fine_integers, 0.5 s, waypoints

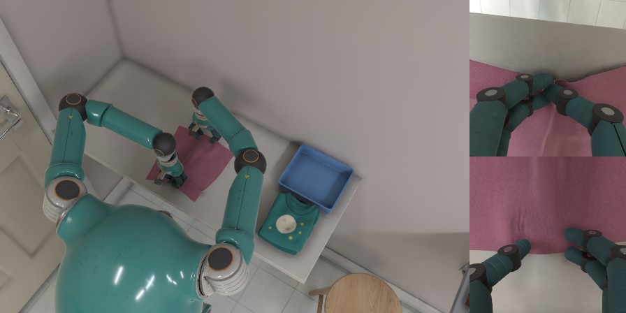R 574 72 827, 1 2 -100, 11 99 2, 35, tips 0 -27 146, 12 25 147, -12 25 147. L 372 95 815, -1 -3 -100, 10 99 -3, 0, tips 0 5 142, 12 -3 144, -12 -4 145. Base. Camera -254 -399 2280, 47 20 -86, 40 -92 1
57399,7213,82720,1792,31301,357,3517,0,-2701,14600,1151,2514,14677,-1152,2537,14663,37231,9494,81535,-1559,-31337,512,0,0,527,14249,1151,-315,14387,-1152,-370,14486,0,0,0

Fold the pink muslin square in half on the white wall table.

57288,7183,81373,1793,31361,189,3402,0,-2576,14571,1152,2554,14679,-1152,2574,14667,37230,9490,81506,-1559,-31334,515,0,0,-1906,12621,1152,1481,13362,-1152,1808,13231,-1,1,0
